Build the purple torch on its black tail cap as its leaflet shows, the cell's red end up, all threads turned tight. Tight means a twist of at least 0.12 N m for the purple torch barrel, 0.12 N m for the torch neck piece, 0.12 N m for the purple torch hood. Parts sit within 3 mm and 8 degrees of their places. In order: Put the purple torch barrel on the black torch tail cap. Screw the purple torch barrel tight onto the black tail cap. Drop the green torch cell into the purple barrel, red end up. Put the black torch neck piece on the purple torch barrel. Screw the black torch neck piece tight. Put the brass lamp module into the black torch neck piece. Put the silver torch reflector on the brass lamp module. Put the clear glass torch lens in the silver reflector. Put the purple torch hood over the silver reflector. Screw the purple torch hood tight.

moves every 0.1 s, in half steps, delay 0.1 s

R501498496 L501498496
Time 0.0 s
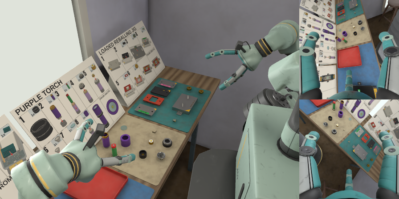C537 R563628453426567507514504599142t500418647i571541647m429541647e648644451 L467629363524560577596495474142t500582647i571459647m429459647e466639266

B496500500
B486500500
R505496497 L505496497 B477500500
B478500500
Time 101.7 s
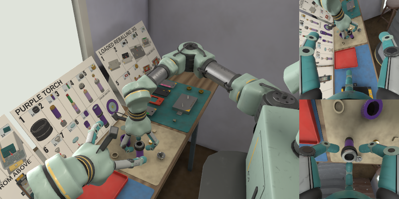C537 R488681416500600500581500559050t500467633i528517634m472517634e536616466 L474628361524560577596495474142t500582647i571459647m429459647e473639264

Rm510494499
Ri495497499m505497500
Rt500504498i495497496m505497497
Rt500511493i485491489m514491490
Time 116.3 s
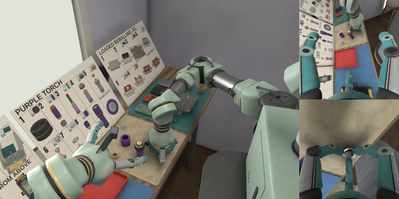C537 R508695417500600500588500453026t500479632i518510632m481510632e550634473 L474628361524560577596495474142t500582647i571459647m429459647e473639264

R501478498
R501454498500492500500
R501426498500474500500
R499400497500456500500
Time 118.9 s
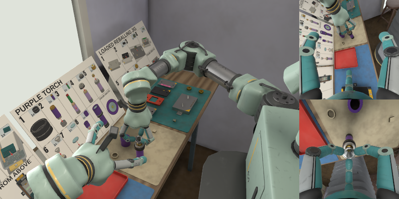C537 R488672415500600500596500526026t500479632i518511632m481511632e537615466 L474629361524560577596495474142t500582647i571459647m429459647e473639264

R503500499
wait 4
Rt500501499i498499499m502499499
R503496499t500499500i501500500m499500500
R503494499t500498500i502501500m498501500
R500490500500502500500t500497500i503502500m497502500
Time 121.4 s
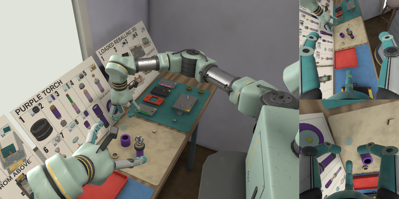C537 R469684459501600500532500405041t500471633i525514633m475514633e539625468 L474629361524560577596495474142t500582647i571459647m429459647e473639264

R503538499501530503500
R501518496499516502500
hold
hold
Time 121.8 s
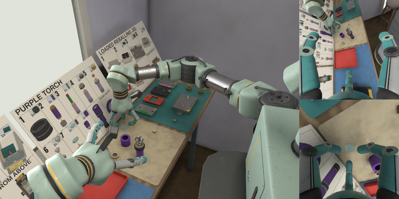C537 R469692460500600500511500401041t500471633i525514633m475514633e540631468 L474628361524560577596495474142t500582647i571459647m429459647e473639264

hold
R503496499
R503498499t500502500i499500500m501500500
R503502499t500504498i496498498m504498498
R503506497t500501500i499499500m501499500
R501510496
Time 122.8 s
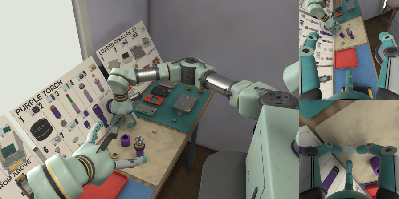C537 R469695459500600500510500401038t500473633i523513633m477513633e540633467 L474628361524560577596495474142t500582647i571459647m429459647e473639264

R501512498
R503512499
R503514499
R503514497
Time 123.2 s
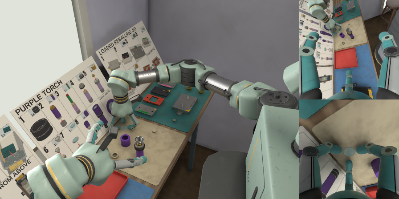C537 R469698459500600500510500401038t500473633i523513633m477513633e540634467 L474628361524560577596495474142t500582647i571459647m429459647e473639264

R503512499
hold
R503496499
hold
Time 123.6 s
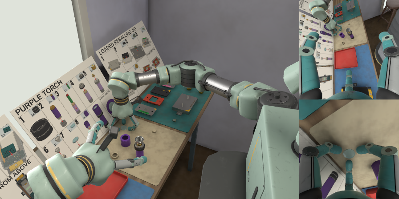C537 R469699459500600500510500401038t500473633i523513632m477513632e540635467 L474628361524560577596495474142t500582647i571459647m429459647e473639264

hold
hold
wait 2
Ri499500500m501500500
R501498498t500509500i492496500m508496500
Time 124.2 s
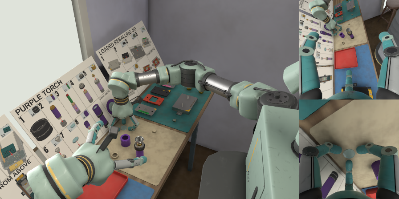C537 R469699459500600500510500401038t500473633i524513633m477513633e540635467 L474628361524560577596495474142t500582647i571459647m429459647e473639264

Rt500501499i498499499m501499499
Rt500503498i496497498m504498498
Rt500502498i496497497m504497497
hold
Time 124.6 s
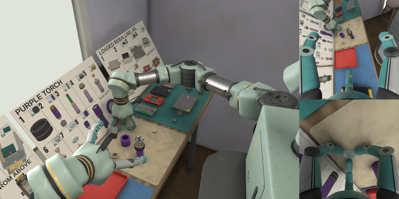C537 R469699459500600500510500401029t500477631i519511631m481511631e540635467 L474628361524560577596495474142t500582647i571459647m429459647e473639264

Rt500501502i498499502m501499502
Rt500503502i498499503m502499503
Ri502502502m498502502
Rt500500499i499500500m501500500
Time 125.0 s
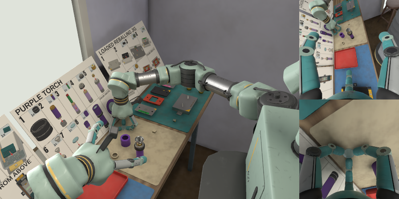C537 R469699459500600500510500401022t500480633i516509633m484509633e540635467 L474628361524560577596495474142t500582647i571459647m429459647e473639264

Rt500501498i496498497m503498497
Rt500502498m504497497
R503490499t500503499i495497498m505497498
R503482499t500502499i497498499m503499499
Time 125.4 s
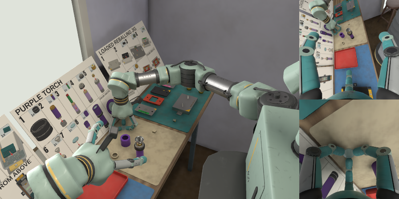C537 R469699459500600500510500401022t500480632i516509632m484509632e540635467 L474628361524560577596495474142t500582647i571459647m429459647e473639264

R503462499500492500500
R501440498500478500500t500502499
R501412496500456500500
R501386496500436500500
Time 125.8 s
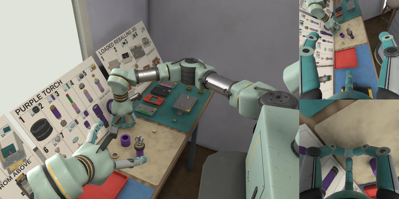C537 R469694459500600500515500401022t500480632i516509632m484509632e540633468 L474629361524560577596495474142t500582647i571459647m429459647e473639264

R508372484500420500500
R515368467500410500500
R527386439500406500500
R540414412503406499500
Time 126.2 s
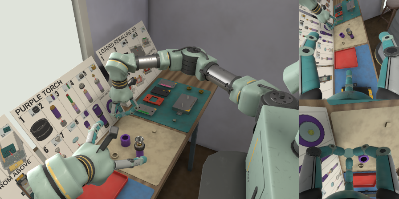C537 R470676457500600500553500415022t500480632i516509632m484509632e540621469 L474628361524560577596495474142t500582647i571459647m429459647e473639264

R550448388501406498500
R557472376501406498500
R559488368501406498500
R560494366500406500500
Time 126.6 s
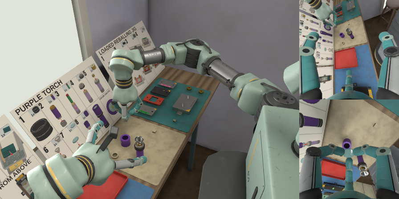C537 R477667441500600501587500450022t500480632i516509632m484509632e541614469 L474628361524560577596495474142t500582647i571459647m429459647e473639264

R557500374498410499500m503497498
R554502385498418499500
R544506407498434499500
R532510431498450499500m502498498
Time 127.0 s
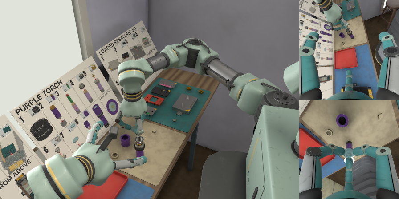C537 R485668422500600501600500495022t500480632i516509632m484509632e539613468 L474628361524560577596495474142t500582647i571459647m429459647e473639264

R521510456498468499500
hold
hold
hold
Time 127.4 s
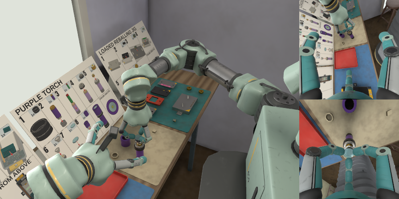C537 R488669415500600500599500513022t500480632i516509632m484509632e537613466 L474629361524560577596495474142t500582647i571459647m429459647e473639264

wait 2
R504500499
R504502499
hold
R504502499
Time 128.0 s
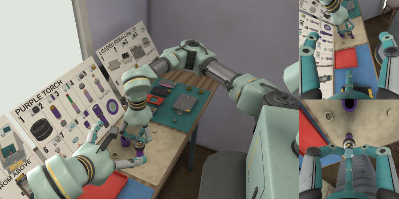C537 R488670415500600500599500513022t500480632i516509632m484509632e537614466 L474628361524560577596495474142t500582647i571459647m429459647e473639264

hold
hold
Rm503499499
hold
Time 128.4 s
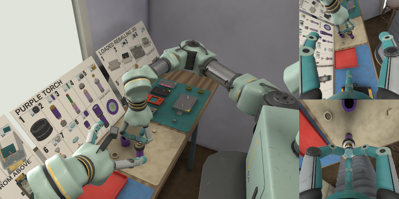C537 R489670415500600500599500513022t500480632i516509632m484509632e537614467 L474628361524560577596495474142t500582647i571459647m429459647e473639264

hold
hold
R500498500
R500502500
R500504500
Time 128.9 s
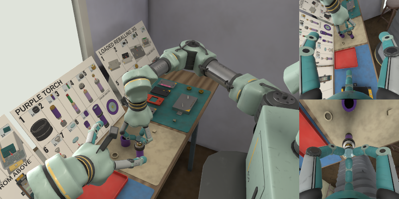C537 R489670415500600500599500513022t500480632i516509632m484509632e537614467 L474628361524560577596495474142t500582647i571459647m429459647e473639264

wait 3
R503498499
hold
hold
Rt500501499i499499499m501500499
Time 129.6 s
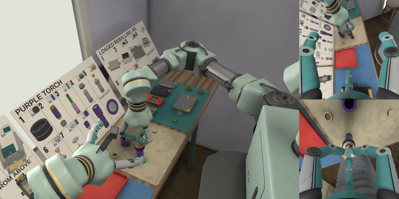C537 R488671416500600500599500513022t500480632i516509632m484509632e537615467 L474628361524560577596495474142t500582647i571459647m429459647e473639264

R503496499t500499500i499500500m501500500
R503494499t500498500i501501500m499501500
R500490500502496501500t500497500i503502500m497501500
R496482505502484501500t500494500i507504500m494503500
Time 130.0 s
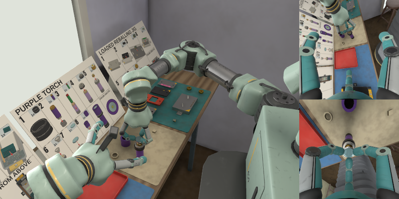C537 R488671416500600500599500513023t500479632i516509632m484509632e537615467 L474628361524560577596495474142t500582647i571459647m429459647e473639264

R489476515500468500500t500489502i513507502m488507502
R473478535500444500500t500490502
R457484557500420500500
R445494574500400500500
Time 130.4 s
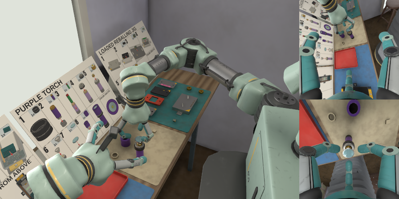C537 R486668418500600500595500530047t500468634i527516634m473515634e537612466 L474628361524560577596495474142t500582647i571459647m429459647e473639264

R438506583500386500500
R441530581500380500500
R449552571500378500500
R464570551500386500500
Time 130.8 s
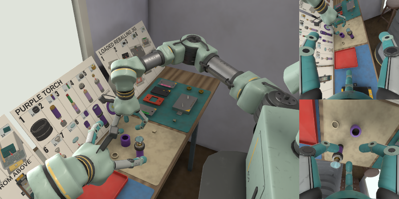C537 R477670430501600500564500577051t500466634i529517634m471516634e538609466 L474628361524560577596495474142t500582647i571459647m429459647e473639264

R476576532499398502500
R490566516499418502500
R498550506499440502500
R502528501501464503500
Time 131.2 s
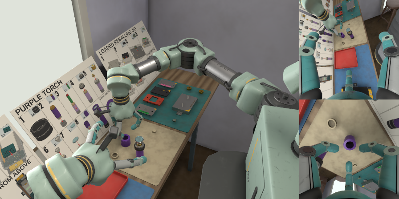C537 R473681436501600500517500599051t500466634i529517634m471516634e536612466 L474629361524560577596495474142t500582647i571459647m429459647e473639264

R503514499502482501500
hold
hold
hold
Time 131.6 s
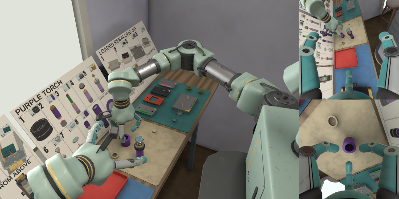C537 R473684436500600501505499600051t500466634i529517634m471516634e536614466 L474628361524560577596495474142t500582647i571459647m429459647e473639264

hold
R503510499
R502522501
R502540501
R500548500
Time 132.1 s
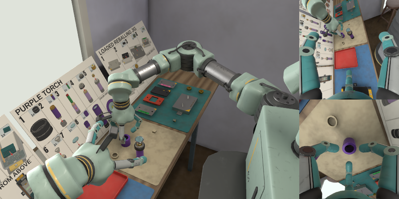C537 R473686436500600501505499600051t500466634i529517634m471516634e536614466 L474628361524560577596495474142t500582647i571459647m429459647e473639264

R501544498
R501532498
R503518499
hold
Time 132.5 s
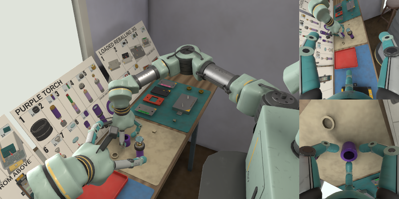C537 R473693436500600501505499600051t500466634i529517634m471516634e535618465 L474629361524560577596495474142t500582647i571459647m429459647e473639264

hold
hold
hold
Rt500509498i493496498m507496498
Rt500503499i497498499m503499499
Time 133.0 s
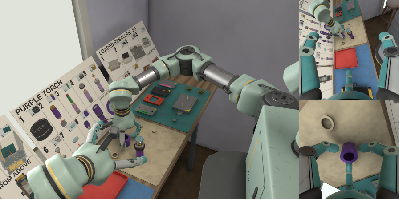C537 R473694436500600501505499600050t500467634i529517634m471516634e535619465 L474628361524560577596495474142t500582647i571459647m429459647e473639264

Rt500508496i489494495m510494495
Rt500503499i497498499m503498499
Rt500506500i496498500m504498500
Rt500507499i494497498m506497498
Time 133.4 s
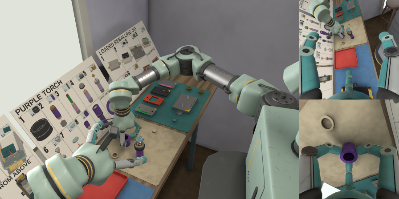C537 R473694436500600501505499600036t500474632i522513632m478513632e535619465 L474628361524560577596495474142t500582647i571459647m429459647e473639264

Rt500513494i484491490m516491490
Rt500519488i477486481m523486481
R501490498i478487483m522486483
R501476498500498500500t500517489i479488484m521487484
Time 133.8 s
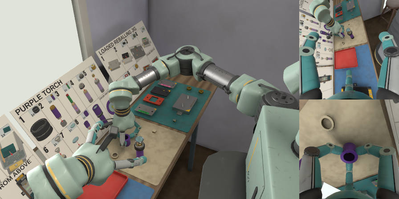C537 R473694436500600501505499600033t500476632i521513632m479513632e535619465 L474628361524560577596495474142t500582647i571459647m429459647e473639264

R501452498500480500500t500516490i480488486m520488486
R503428499500450500500i481488486m519488486
R503404499500416500500t500515491i482489487m518488487
R503384497500386500500i482489488m518489488
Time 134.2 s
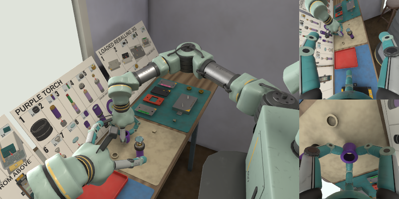C537 R472687436500600501493499600033t500476632i521513632m479513632e535616466 L474629361524560577596495474142t500582647i571459647m429459647e473639264

R511374487498368499500t500514491i483489488
R523372470498358499500
R541392446498354499500t500514492i484490489
R558422422500352500500
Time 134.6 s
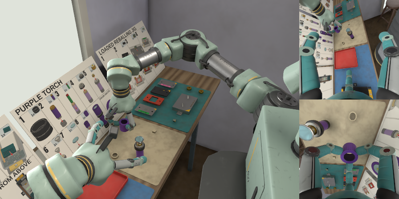C537 R474669434500600500433500574033t500476632i521513632m479513632e537604465 L474628361524560577596495474142t500582647i571459647m429459647e473639264

R568454411501358498500m517489489
R571480410501370498500t500513492
R560496423501392498500i484490490m516490489
R545508441500418500500
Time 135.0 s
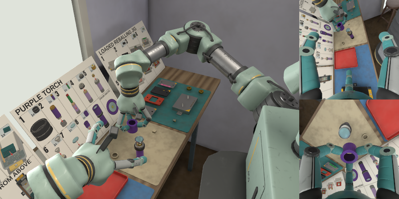C537 R483662422500600501401500510033t500476632i521513632m479513632e539596464 L474628361524560577596495474142t500582647i571459647m429459647e473639264

R530510462498444499500
hold
hold
hold
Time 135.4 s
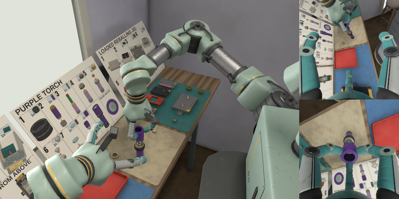C537 R488663416500600500402500480033t500476632i521513632m479513632e539595464 L474629361524560577596495474142t500582647i571459647m429459647e473639264

hold
hold
R503500499503500499500
R503504499503500497500
R503508499i485491491m516490490
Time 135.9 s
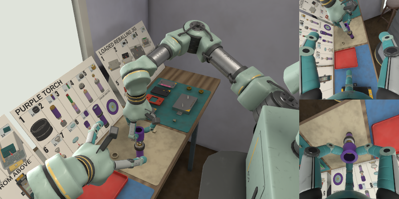C537 R488664416501600500402501479033t500476632i521513632m479513632e539595464 L474628361524560577596495474142t500582647i571459647m429459647e473639264

R503512499
R503514499501500498500
R503514499
R503514499
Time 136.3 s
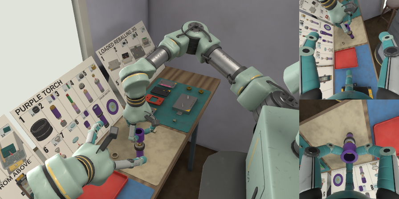C537 R488666416502600501402502479033t500476632i521513632m479513632e538596463 L474628361524560577596495474142t500582647i571459647m429459647e473639264

R503514499
R503514499
R503514499
R503514499
